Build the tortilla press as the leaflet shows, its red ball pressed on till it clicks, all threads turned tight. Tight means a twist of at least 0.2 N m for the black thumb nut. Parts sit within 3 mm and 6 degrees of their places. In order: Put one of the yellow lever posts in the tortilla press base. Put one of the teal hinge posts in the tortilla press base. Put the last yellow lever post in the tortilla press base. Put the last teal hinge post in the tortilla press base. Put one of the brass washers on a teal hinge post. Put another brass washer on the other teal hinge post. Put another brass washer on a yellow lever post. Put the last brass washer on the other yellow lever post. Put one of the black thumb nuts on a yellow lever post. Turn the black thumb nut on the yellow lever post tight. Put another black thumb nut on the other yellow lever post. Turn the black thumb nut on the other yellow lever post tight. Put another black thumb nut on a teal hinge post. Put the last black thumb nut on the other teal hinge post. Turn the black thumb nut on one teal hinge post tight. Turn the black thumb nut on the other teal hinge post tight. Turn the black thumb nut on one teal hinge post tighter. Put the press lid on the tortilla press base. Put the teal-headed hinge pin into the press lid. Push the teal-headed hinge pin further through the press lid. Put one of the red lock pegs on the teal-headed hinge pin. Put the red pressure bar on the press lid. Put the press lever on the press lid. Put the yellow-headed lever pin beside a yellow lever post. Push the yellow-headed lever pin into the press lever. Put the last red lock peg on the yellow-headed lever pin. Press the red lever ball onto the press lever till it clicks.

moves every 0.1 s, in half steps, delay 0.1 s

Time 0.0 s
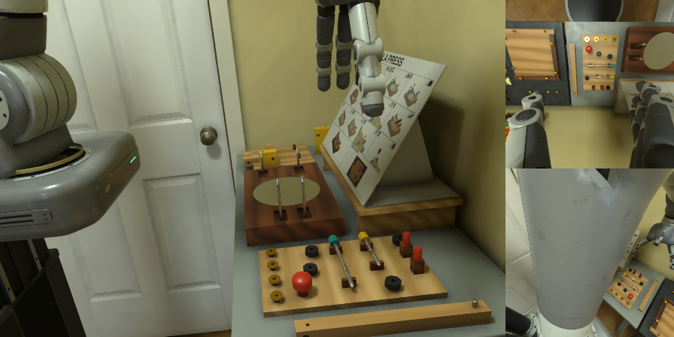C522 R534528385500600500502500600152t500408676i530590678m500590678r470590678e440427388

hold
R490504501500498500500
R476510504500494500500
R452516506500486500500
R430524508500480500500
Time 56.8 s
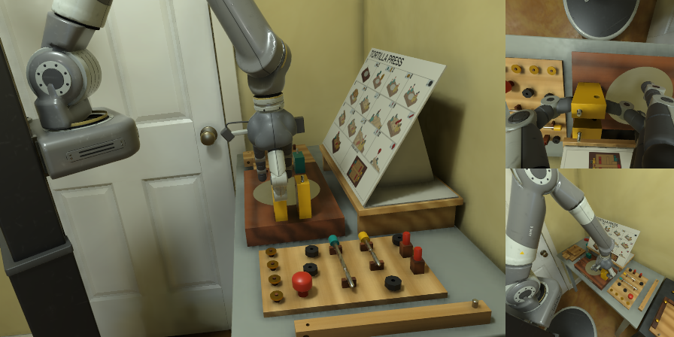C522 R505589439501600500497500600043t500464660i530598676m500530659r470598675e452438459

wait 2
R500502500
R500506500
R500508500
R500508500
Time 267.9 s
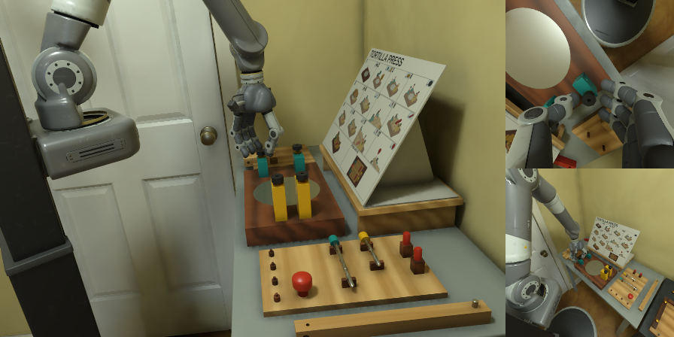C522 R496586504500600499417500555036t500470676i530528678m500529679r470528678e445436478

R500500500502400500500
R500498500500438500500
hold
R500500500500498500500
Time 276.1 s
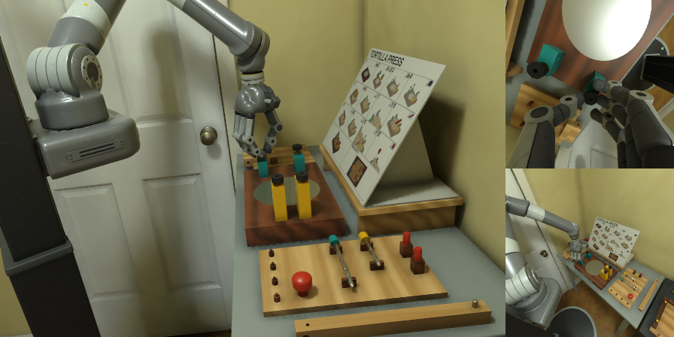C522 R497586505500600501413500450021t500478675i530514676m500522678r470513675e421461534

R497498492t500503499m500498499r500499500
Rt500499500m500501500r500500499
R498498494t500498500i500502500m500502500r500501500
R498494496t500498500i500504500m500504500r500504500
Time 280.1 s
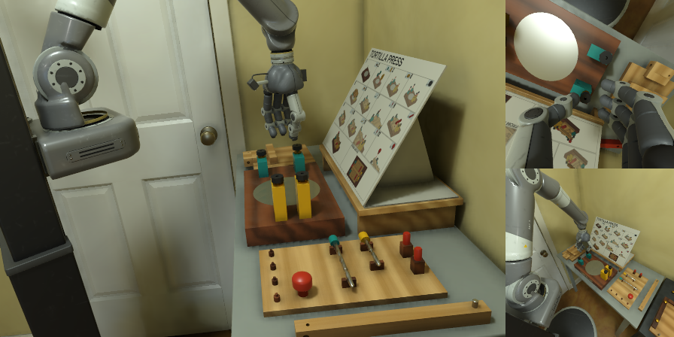C522 R517575505500600500453500588035t500470676i530528678m500528678r470528678e448439483

R512498501500426500500
R510498501502426500500
R510498499502426500500
R512498499500426500500
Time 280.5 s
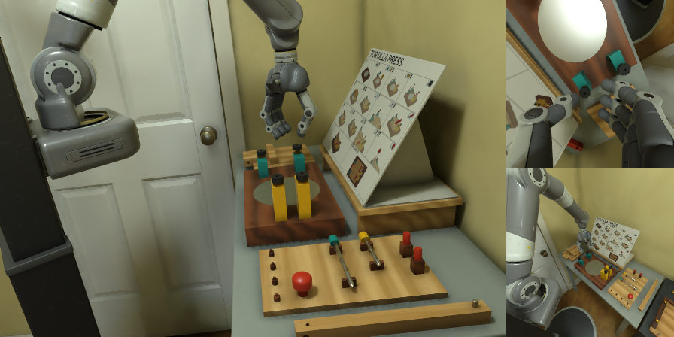C522 R519575505500600500409500542035t500470676i530528678m500528678r470528678e452440477

R512504501500428500500
R510512499500434500500e520510474
R504524498500460500500e526514474
R502532500500486500500e526516480
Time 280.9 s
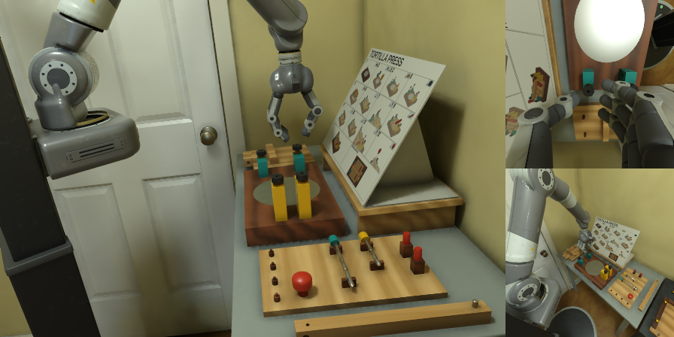C522 R521577504500600500400500499035t500470676i530528678m500528678r470528678e455441473

R500522502
hold
hold
hold
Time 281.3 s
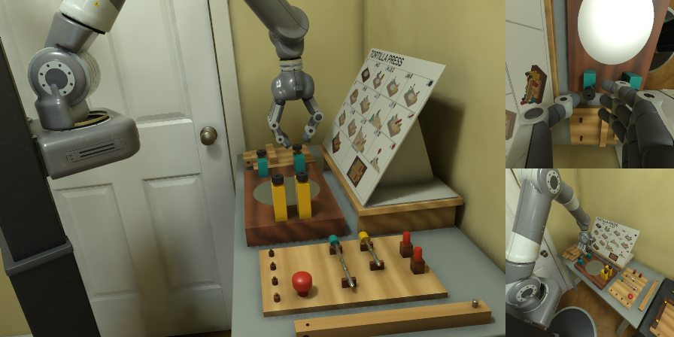C522 R521581505500600500400499496035t500470676i530528678m500528678r470528678e458444471

hold
hold
R500500500
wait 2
R500512500t500504500i500495500m500495500r500495500
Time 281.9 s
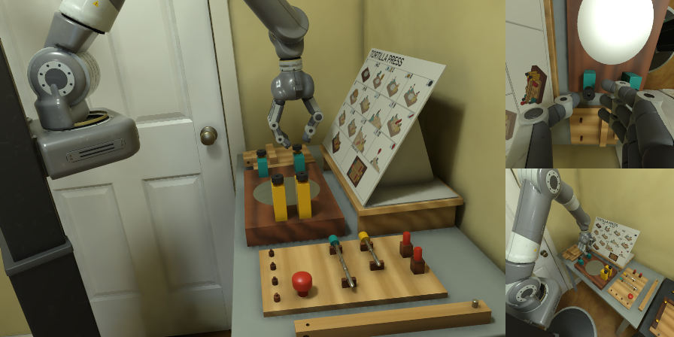C522 R521581505499600500400499497035t500470676i530528678m500528678r470528678e458444471

R500522500
R500524500t500504500i500495500m500495500r500495500
R500518500502502500500t500504500i500495500m500495500r500495500
R498510498502516498500t500504500i500496500m500495500r500496500
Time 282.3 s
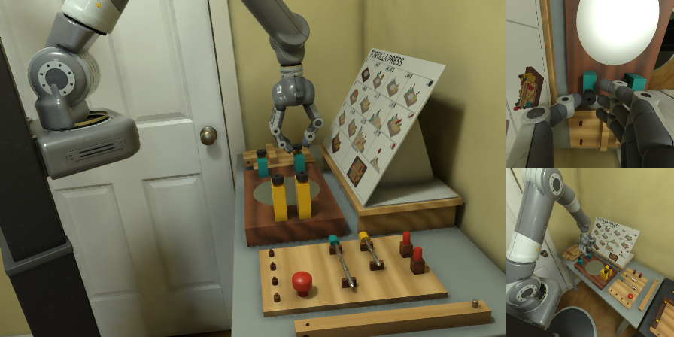C522 R522585505499600500400499497025t500474676i530522678m500523678r470522678e461446471

R498502498500538498500t500502500i500499500m500499500r500499500
R498500500500572500500t500513495i500494498m500494498r500495498
R500502500500600502500t500525489i500489495m500488495r500489495
R500500500500612502500t500529486i500486494m500485494r500486494
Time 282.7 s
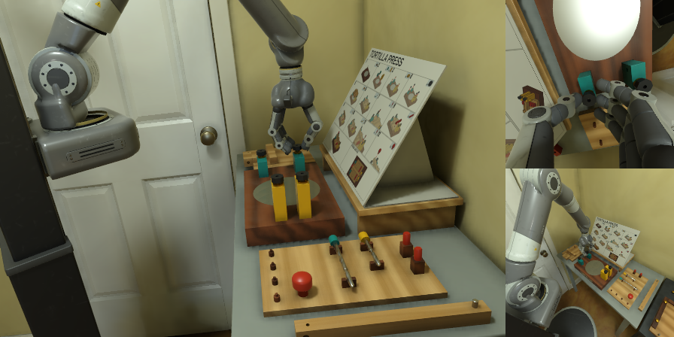C522 R522586505500600500407500537022t500476675i530518677m500521678r470519677e460445474

R498500502500614500500t500526488r500490496
R494498504498614500500t500525489i500494498m500480493r500494498
R494498504498614500500t500522490i500498500r500498500
R497498506500616500500t500520492i500500501m500480494r500500501e482502546
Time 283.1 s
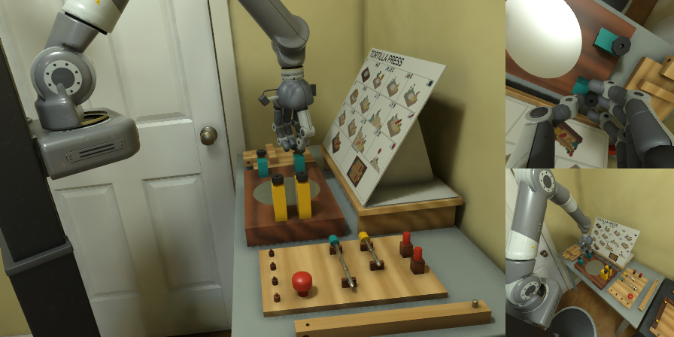C522 R522586504500600500479500598020t500481674i530506672m500524678r470506672e457445483

R499498506500616500500t500518493i500502502m500481494r500501502
R499498506498614500500t500516494i500503502m500482495r500502502
R500498506498614500500t500514495i500503502m500486496r500503502
R502500506500614500500t500511496i500504501m500488497r500504501
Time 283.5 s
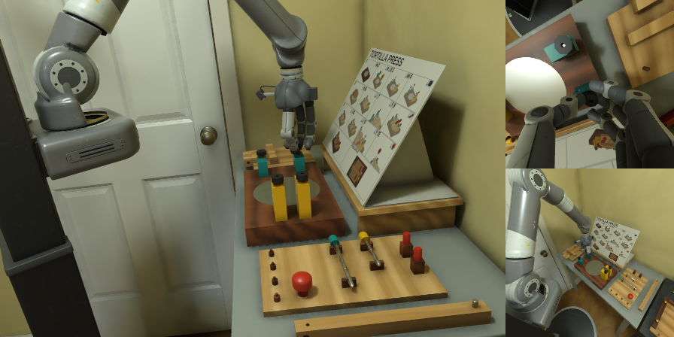C522 R521586504500600500562500578020t500480675i530508674m500523678r470508675e453446492

R502500504500614500500t500508497i500505501m500489497r500505501
R502500502498614500500t500506498i500505502m500491498r500505502
R504500502498614500500t500505498r500504501
R504500500500614500500t500506498i500502501m500489497e482518552
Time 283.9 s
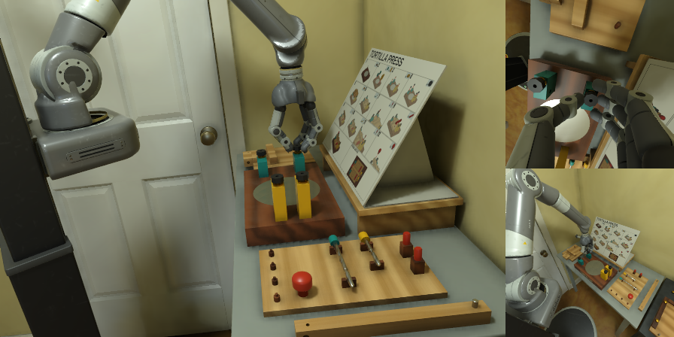C522 R521586505500600500600500502022t500478675i530514676m500523678r470514676e450448501

R502500498500614500500t500508497r500501500
R502502498498614500500t500510497i500499500m500489497r500499500
R500500498498614500500t500511496i500498499
R500500498500614500500t500512496m500489497r500498500
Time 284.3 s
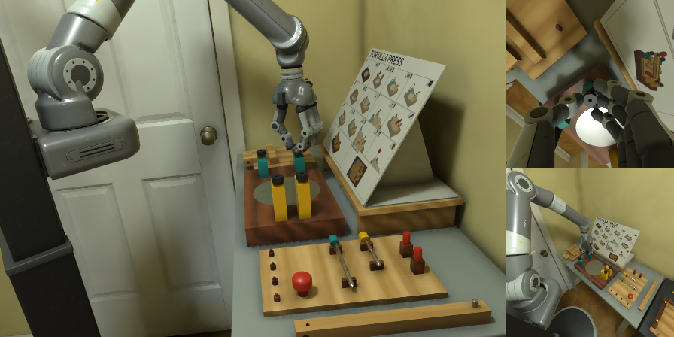C522 R522586505499600500574500432021t500477676i530514677m500522678r470514676e447452510

R500502496500614500500
R500502496498614500500t500510497
R500502496498614500500
R498502496500614500500t500509497i500501501m500490497r500501500
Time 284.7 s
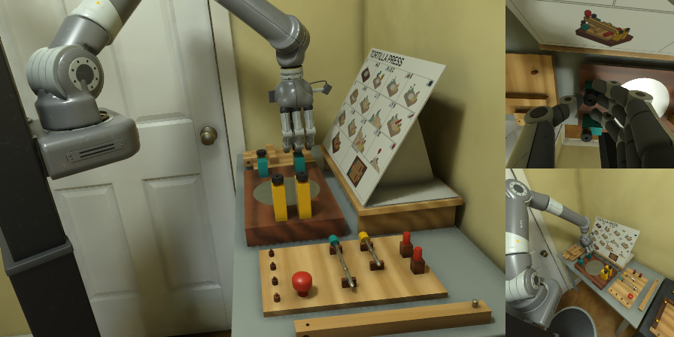C522 R522586505500600500495500400021t500478676i530512676m500522678r470513676e444458520

R498502496500614500500t500508497
R498502496498614500500t500507498m500491498r500502501
R496502498498606500500i500501501e484554549
R496502498500566500500i500501500
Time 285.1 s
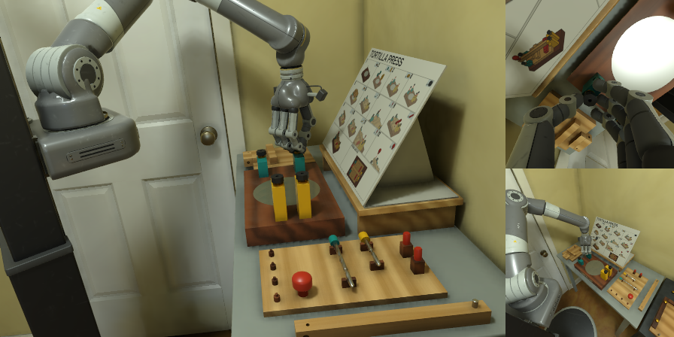C522 R522586505500600500415500447022t500477676i530514677m500522679r470514677e439471534

Rt500507498m500493498r500501500
Rt500505498i500501500r500501500
Rt500505499i500502501m500494498r500502501
Rt500503499i500501500m500495498r500501500
R498500498500500502500t500501500m500499500
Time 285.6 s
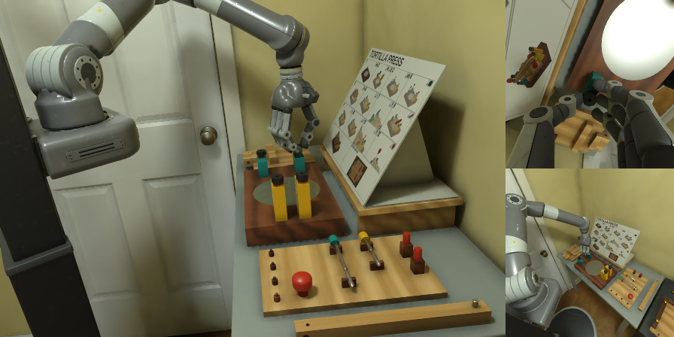C522 R522586505501600500410501456022t500476676i530515677m500522679r470516677e439472535

Rt500499500m500501501
R498500498t500499500i500502500m500503500r500502500
R498498498500492500500t500497500i500503500m500504500r500503500
R498498498500454500500t500496499i500505500m500505499r500505500
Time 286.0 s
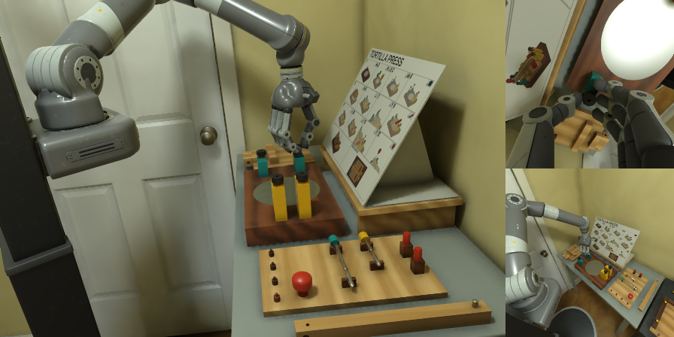C522 R521586504500600500411500455026t500474677i530516677m500523679r470516677e439472534

R500500498500412500500t500494499i500510500m500505499r500510500
R502498498500394500500i500509501r500509501
R502498500500392500500t500498500i500507501r500507501
R500500500500390500500i500504501
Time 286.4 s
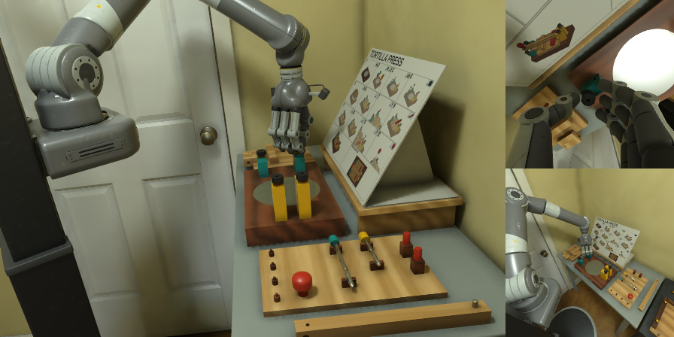C522 R521585504500600500447500415035t500469676i530524677m500528678r470524677e441464528

R500500500500390500500t500501500
R502498500500392500500m500499500r500501500
R502498500502392500500e514472457
R500500500502392500500
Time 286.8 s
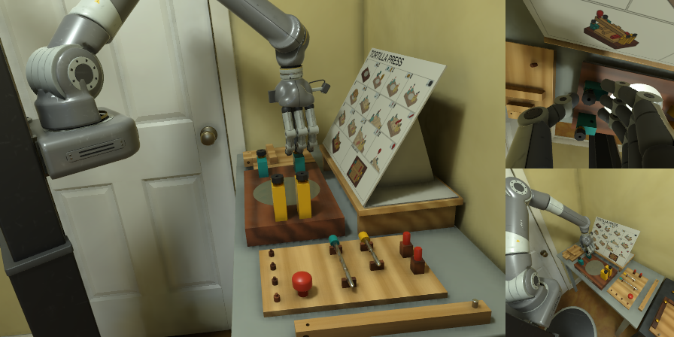C522 R522585504500600500538500408036t500469676i530528678m500529678r470527678e445454515

R500500500500392500500
R500498500500392500500
R500500502500392500500
R500500502500392500500
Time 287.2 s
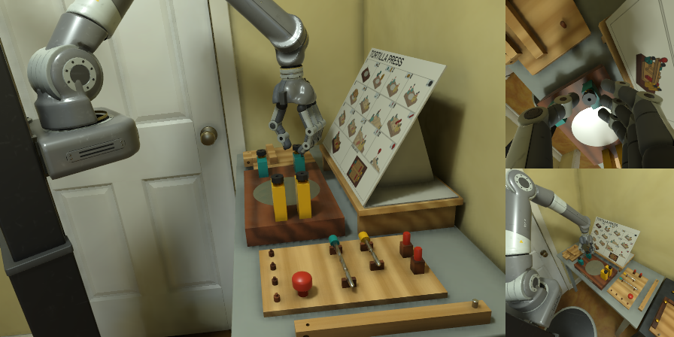C522 R522585504500600500594500467035t500469676i530528678m500528678r470528678e449449505

R500500500500392500500
R500500500500392500500
R500500500500392502500
R498498500500392502500
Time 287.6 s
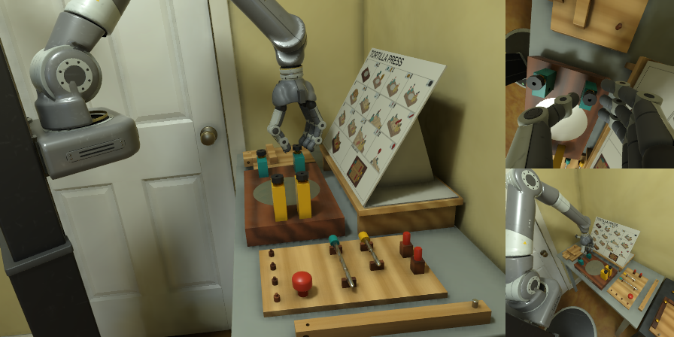C522 R522586505500600500592500538035t500469676i530528678m500528678r470528678e452447497

R498498500500392500500
R498500500502392500500
R500500500502392500500e511498469
R500500500500392500500
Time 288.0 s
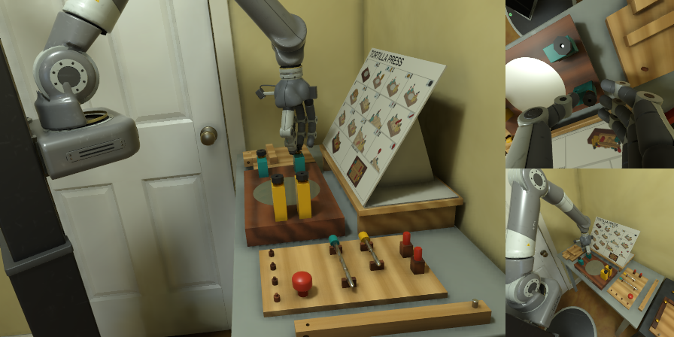C522 R521585505500600500524500597035t500469676i530528678m500528678r470528678e455445487

R498500500500392500500
R498500500500392500500
R500500498500392500500
R500500500500392500500
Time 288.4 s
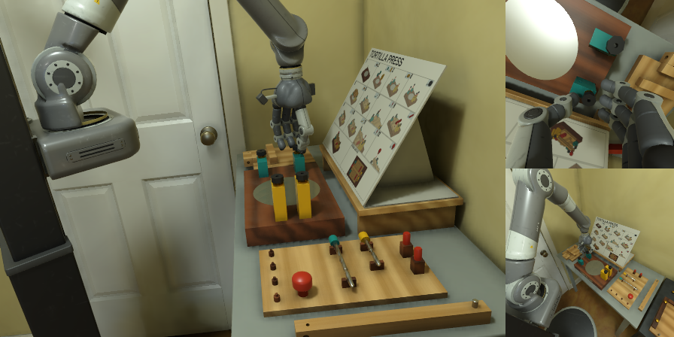C522 R521585505500600500444500583035t500469676i530528678m500528678r470528678e458445479

R500500500500392500500
R500500498500392500500
R500500498500398500500
R500500500500438500500
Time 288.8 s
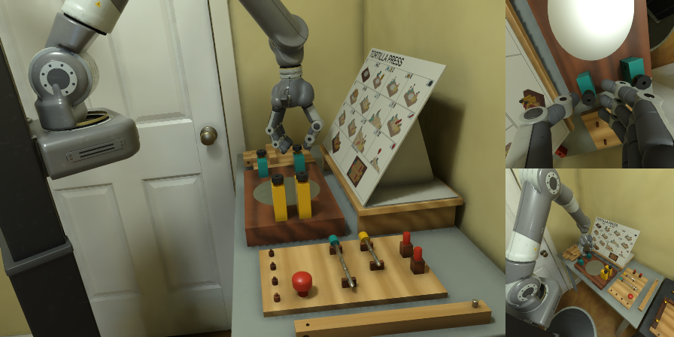C522 R521585504500600500401500514035t500469676i530528678m500528678r470528678e461446471

R500500500500480500500
hold
hold
R500502498t500504500i500496500m500496500r500496500
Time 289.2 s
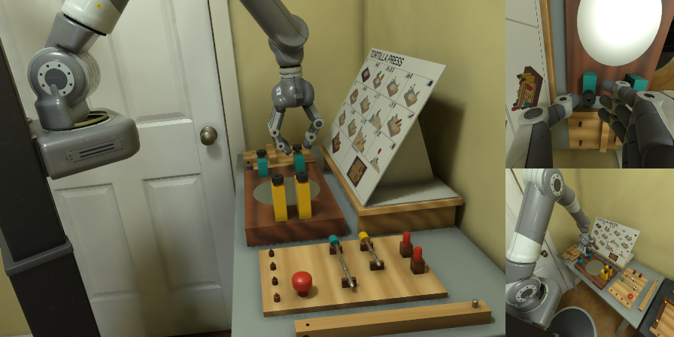C522 R521585505500600500400500496035t500469676i530528678m500528678r470528678e461446471

Rt500505500i500495500m500495500r500495500
R500502500t500505500m500495500
R500502500500504502500t500505500i500495500m500495500r500495500
R500502500500518502500t500505500i500495500m500495500r500495500
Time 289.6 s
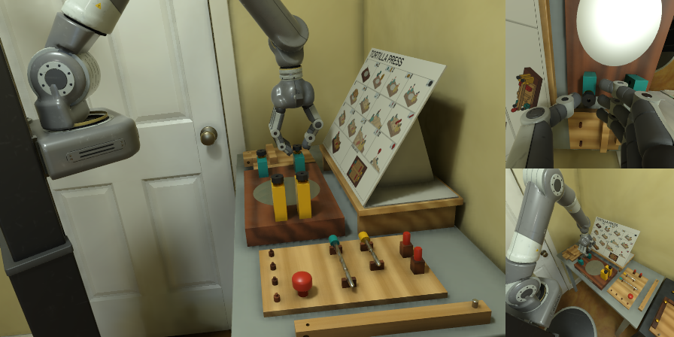C522 R521586504500600500400500496027t500473676i530524678m500524678r470524678e461446471

R500500500500538500500t500502500i500499500m500499500r500499500
R498500502500570500500t500512496i500496498m500495498r500496498
R498500502500600500500t500522490i500491496m500489496r500491496e485494537
R498500500500612500500t500527487i500488495m500487495r500488495
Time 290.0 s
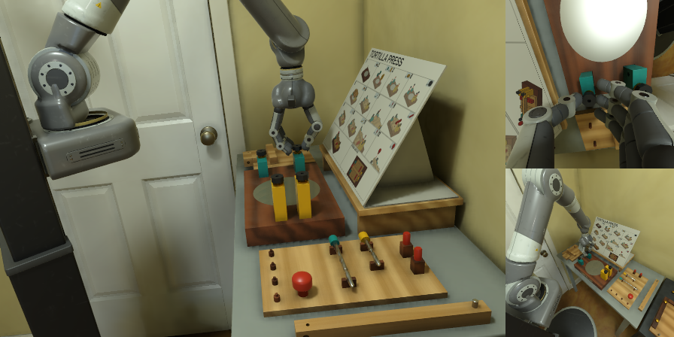C522 R521586505499600500404499527022t500475676i530520678m500521678r470520678e461446473

R496498502500614500500t500524489i500491497r500491497
R496498502500614500500t500523490i500494499m500483495r500494499
R496498504498614500500t500521491m500482494
R497498506498614500500t500519492r500499500
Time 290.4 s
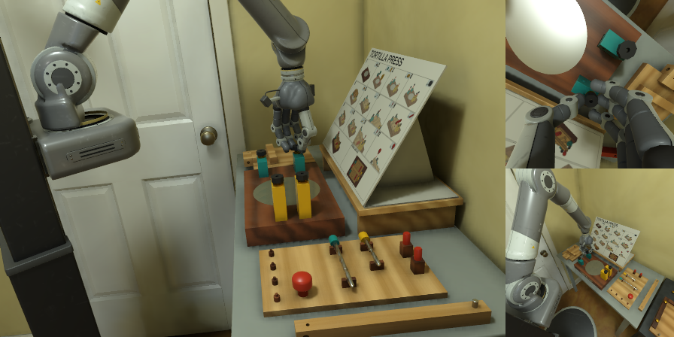C522 R522586504500600501469499595019t500481674i530508674m500523678r470509673e457445483

R499498506500614500500t500515494i500501501m500485496r500501501
R500498506500616500500t500512496i500504502m500487497r500504502
R500498506498616500500t500509497i500505502m500489497r500505502e482508550
R502498504498614500500t500507498i500505502m500490498r500505502
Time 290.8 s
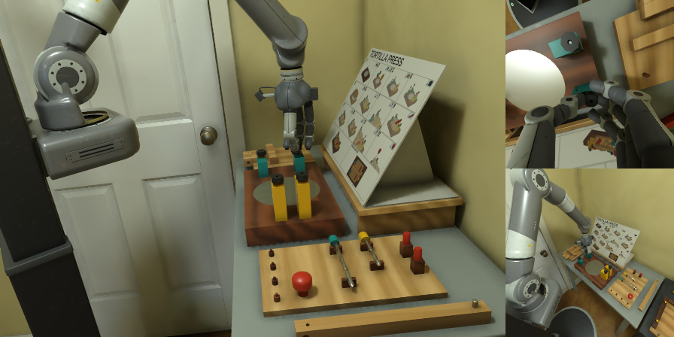C522 R521586504499600501553500584020t500480675i530510675m500523678r470510675e454446492

R502500502498614500500t500506498i500505501m500492498r500505501
R502500500500614500500t500504498i500504501m500493498r500504501
R502500500500614500500t500503499i500504501r500504501
R502500500498614500500t500504499i500502501m500492498r500502501e482518552
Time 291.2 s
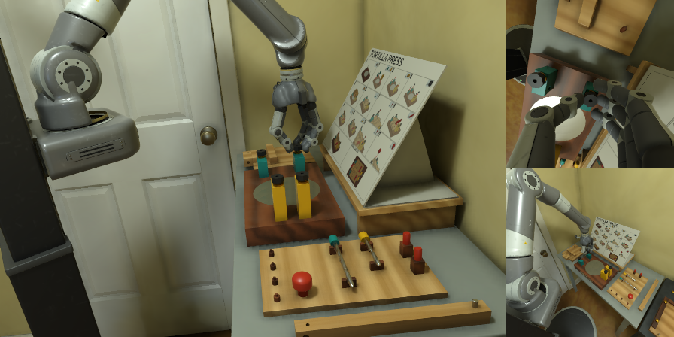C522 R521586505500600501597500524021t500478676i530515676m500522678r470515676e451448499

R502500498498614500500t500508497i500499500m500491497r500499500
R500500498500614500500t500511496i500498499m500490497r500498499
R500500496500614500500m500491497
R500500496498612500500m500490497
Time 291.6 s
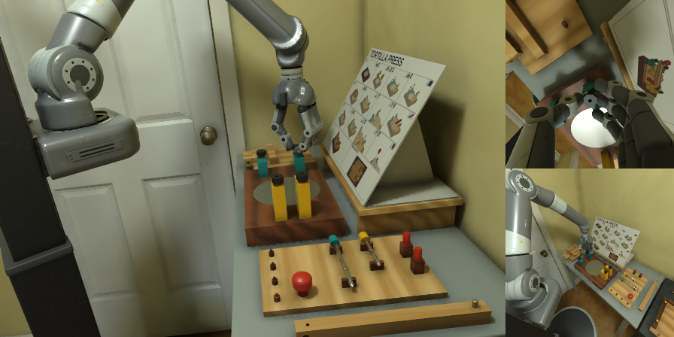C522 R522586505500600501573501432020t500478676i530515676m500521678r470515676e447453512

R498500496498614500500i500499500r500499500e481532556
R498500496500614500500
R498500496500614500500
R498500496500614500500
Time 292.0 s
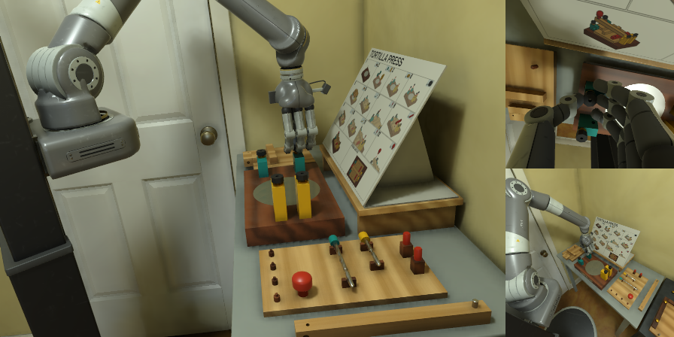C522 R522586505500600501495501400020t500478676i530514676m500521678r470514676e443460523

R496500496498614502500m500491497
R496500496500614502500t500509497
R496502498500606500500i500501500r500501500
R496500498500566500500t500508497
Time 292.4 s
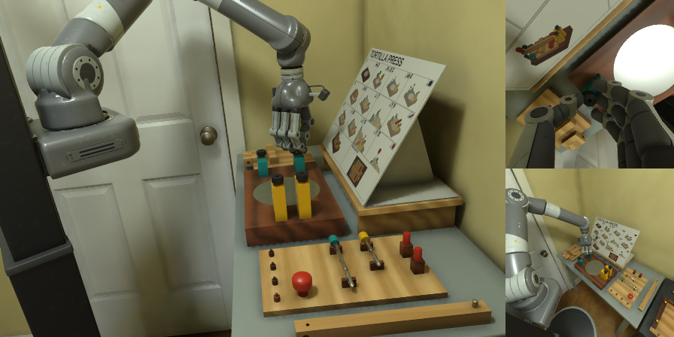C522 R522586505500600501420500440020t500478676i530514676m500521678r470514676e439471534

Rm500492498r500501501
hold
Rt500509497m500491497
Rt500507498m500493498
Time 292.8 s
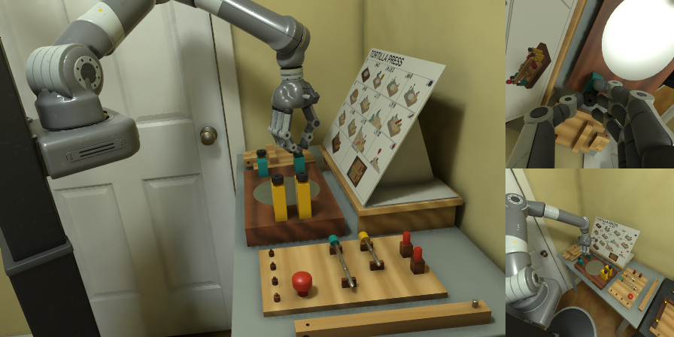C522 R522586505500600501410501456020t500478676i530515676m500521678r470515677e439472535

R496500498t500502499m500498499
R496498498t500499500i500501500m500501500r500501500
R496498498t500498500i500502500m500502500r500502500
R496498498498492500500t500497500i500504500m500504500r500504500
R498498498498454500500t500497500i500505500m500505500r500505500e503484486
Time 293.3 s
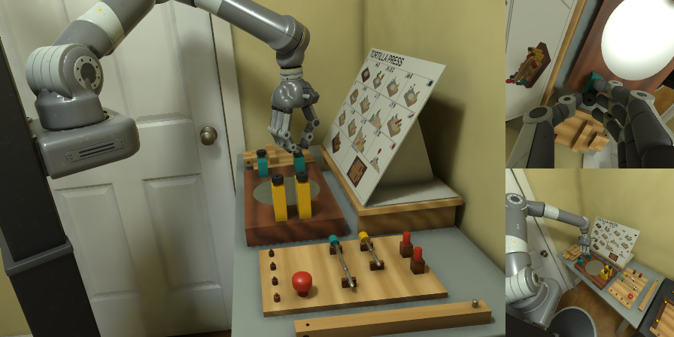C522 R522586504500600501410500456024t500475676i530515676m500522678r470516677e439472534

R498498500500412502500t500494499i500509501m500505500r500509500
R500498498500394502500i500509502r500509501
R502500498502392500500
R502500500502390500500t500499500i500504501r500504501
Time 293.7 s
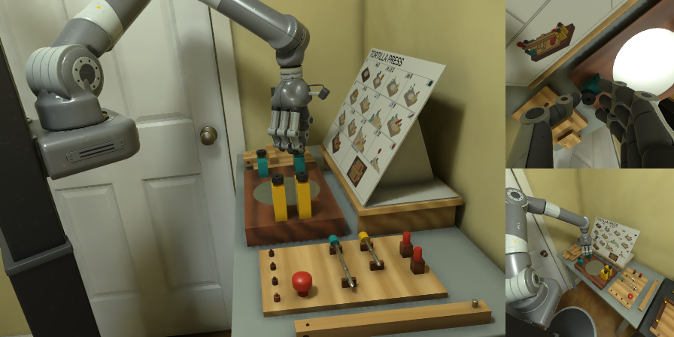C522 R521586504499600500447499415034t500470676i530523677m500527678r470524677e441465528

R500498500500390500500i500502500
R500498500500392500500t500501500
R500500500500392500500i500501500
R502500500500392500500e517476458
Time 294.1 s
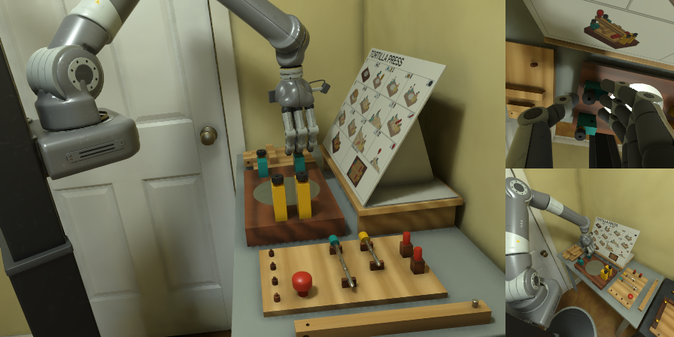C522 R521586504500600500538500408036t500469676i530527678m500528678r470527678e446454514

R502500500502392500500
R500500500502392500500
R500498500500392500500
R500500500500392500500
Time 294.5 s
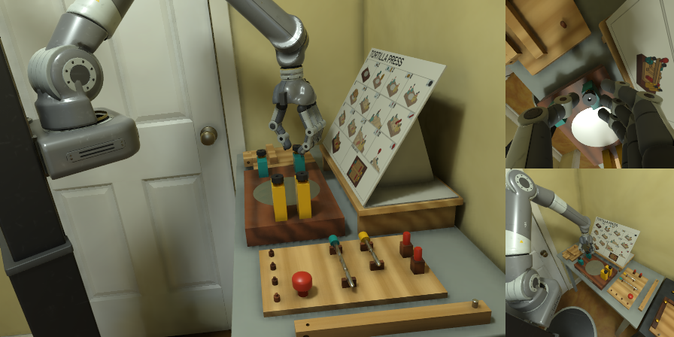C522 R522586504500600500594500466035t500469676i530528678m500528678r470528678e449449504

R500500502500392500500
R498500500500392502500
R498500500500392502500e513492465
R500500500500392500500
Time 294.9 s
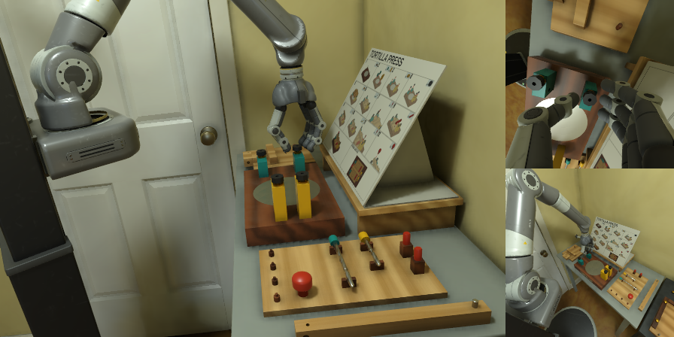C522 R522586504499600500588501547035t500469676i530528678m500528678r470528678e452447495

R500498502502392500500
R500498500502392500500
R500500500500392500500
R498500500500392500500
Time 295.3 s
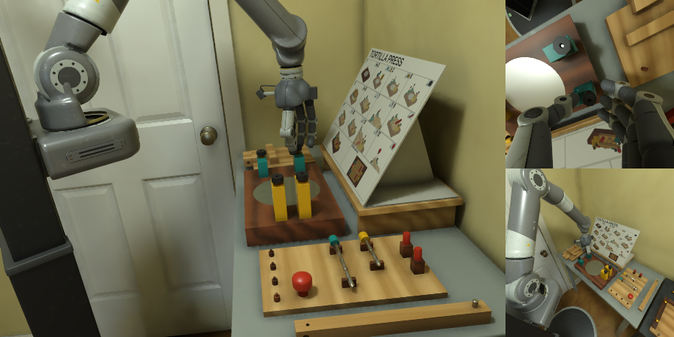C522 R522585505500600500533500594035t500469676i530528678m500528678r470528678e455446489

R498500500500392500500
R498500498500392500500e512498471
R500500500500392500500
R500500500500392500500
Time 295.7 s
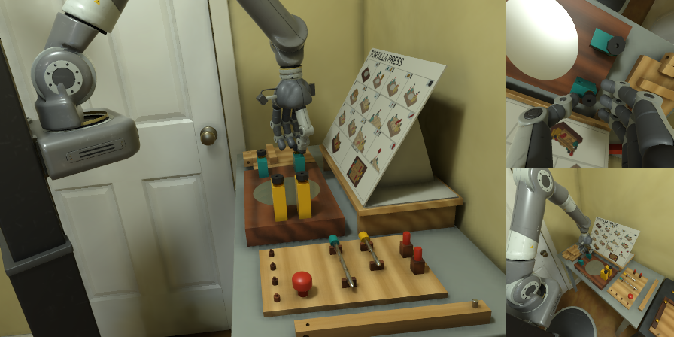C522 R521585505500600500452500588035t500469676i530528678m500528678r470528678e457445481

R500500498500392500500
R500500498500392502500
R498500500500400502500
R500500500502438500500
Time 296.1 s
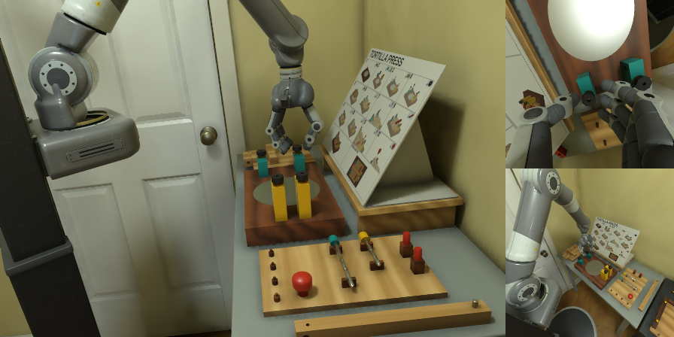C522 R521585504499600500401500514035t500469676i530528678m500528678r470528678e461446472

hold
R500500500500498500500
hold
Rt500504500i500496500m500495499r500496500
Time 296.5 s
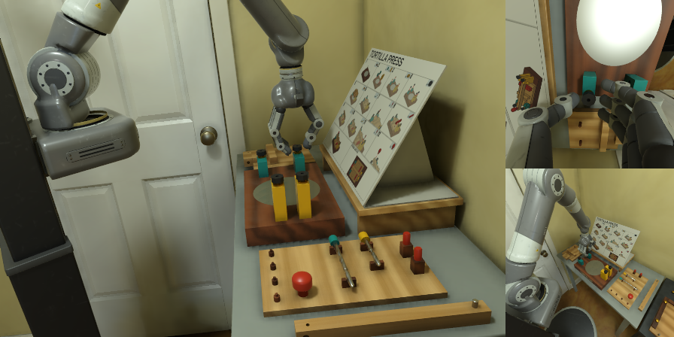C522 R521585504500600500400500496035t500469676i530528678m500528678r470528678e461446470

R500502498t500510500m500494499r500495500
Rt500504500i500495500m500494500r500495500
R500502500t500504500i500495500m500495500r500495500
R498502500500504500500t500498500i500496500m500496500r500496500
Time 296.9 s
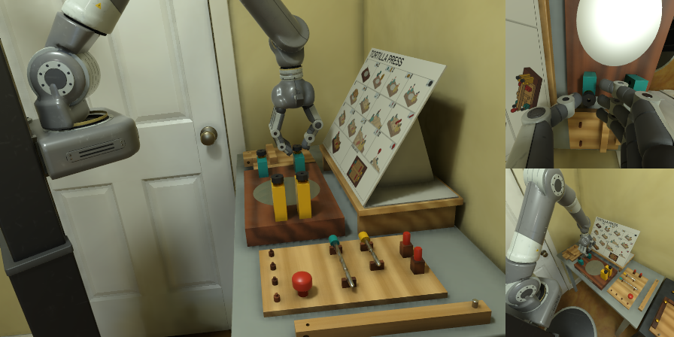C522 R522586504500600500400500496025t500474676i530523678m500523678r470523678e461446470

R498502500500518500500t500506498i500498499m500498499r500498499
R498502500500538500500t500518493i500494497m500493497r500493497
R500500502500572500500t500529487i500488495m500487495r500488495
R498500502500600500500t500530486i500487495m500485494r500487495e485496539
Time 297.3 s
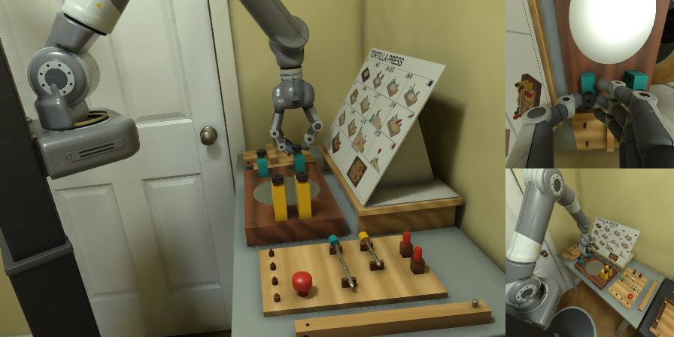C522 R522586504500600500401500511021t500476675i530520677m500521678r470519677e461446472

R496498502500612500500t500528487i500490497m500482494r500490497
R494498504500614500500t500525489m500480494
R494498504500614500500t500523490i500499500r500499500
R495498506498614500500t500519492i500502501m500482494r500502501
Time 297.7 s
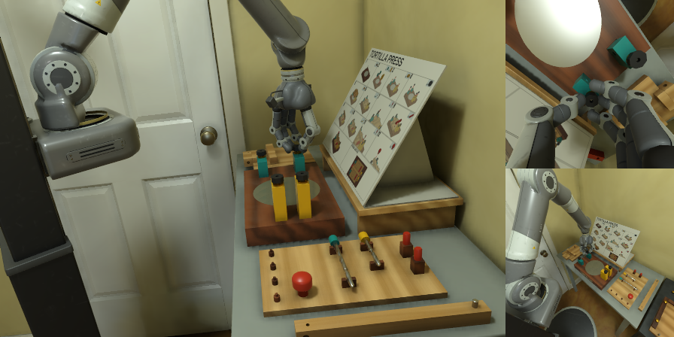C522 R522586504500600500449500586019t500481674i530507672m500523678r470506673e458445481

R497498506498616500500t500515494i500504502m500485496r500504502
R499498506500616500500t500511496i500506503m500487497r500506503
R500500506500614500500t500509497i500506503m500488497
R500500506498614500500t500507497i500505502m500490497r500505502e482508550
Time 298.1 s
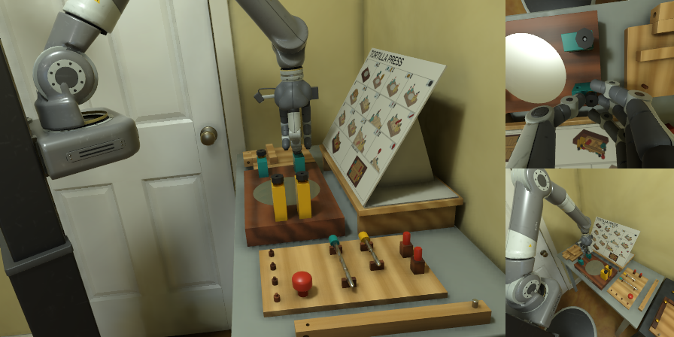C522 R521586504499600501533500594020t500480675i530511675m500523678r470510675e455446489

R502500504498616500500t500506497i500504501r500504501
R502500504498614498500t500505498i500503501m500492498r500504501
R502500502500614498500m500491497
R502500500500614500500t500510497i500499500m500489497r500499500
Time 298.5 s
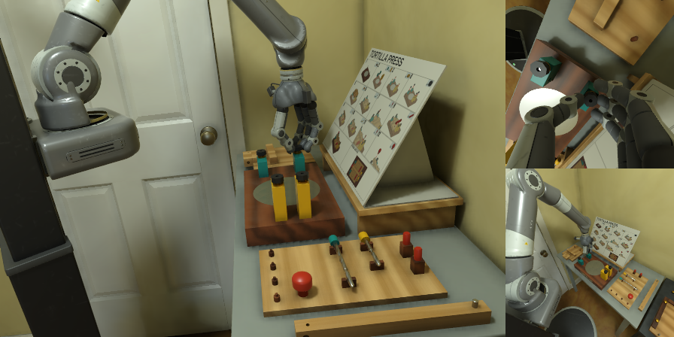C522 R521586505500600500590500545020t500479675i530515676m500523678r470514676e452447497

R502500498500614500500t500512495i500498499m500488496r500498499
R502500498498614500500e482520552
R502500496498614500500t500513495i500498499m500488496r500498499
R502500496500614500500t500512496
